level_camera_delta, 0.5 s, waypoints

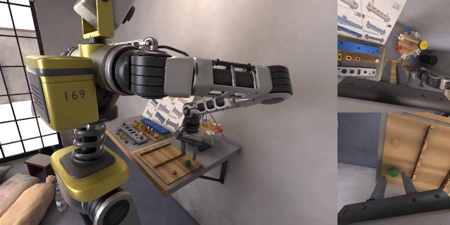R 100 406 617, 0 100 0, -88 0 47, 42. L -10 136 885, 39 92 -8, 57 -31 -76, 14. Base. Camera 454, 1 32 95, 100 -3 0

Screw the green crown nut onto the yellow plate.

R501531501499499501500 L500500500 B500500500
